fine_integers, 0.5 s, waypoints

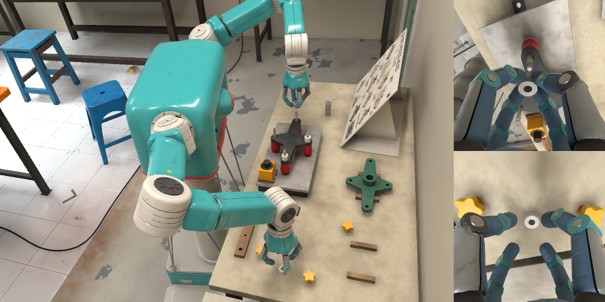R 321 -443 56, -1 0 -100, 33 -95 0, 39, tips 0 -26 123, 26 0 124, 0 26 123, -26 0 123. L 369 89 181, -1 0 -100, 96 27 -1, 14, tips 0 12 123, 14 0 123, 0 -15 123, -13 0 123. Base. Camera 361 -1049 983, -17 74 -66, 99 11 -13
32110,-44308,5579,30969,5187,-86,3886,0,-2622,12281,2567,0,12352,0,2604,12307,-2571,0,12290,36878,8902,18056,-18952,-24940,28,1360,0,1169,12320,1426,0,12262,0,-1531,12315,-1303,0,12305,0,0,0

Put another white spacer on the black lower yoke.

32129,-44269,5592,30969,5178,-84,3907,0,-2671,12275,2578,0,12348,0,2614,12302,-2582,0,12286,37026,8814,16030,-18858,-25014,-742,54,0,254,11847,404,0,11745,0,-339,11721,-110,0,11654,6,0,0
